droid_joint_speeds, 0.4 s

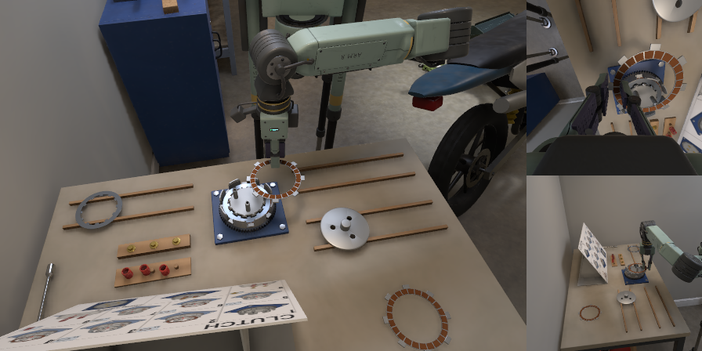R joints -61 112 68 127 60 94 16, 559 -54 124, -1 1 -100, 100 5 -1, 19. Torso joints 619. Base. Camera 1059 -29 661, -63 -7 -77, -7 100 -4

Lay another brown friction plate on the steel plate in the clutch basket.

[0.57, -0.08, 0.17, -0.21, 0.17, 0.02, -0.70, 0.87, 0.002, 0.000, 0.000, 0.000]
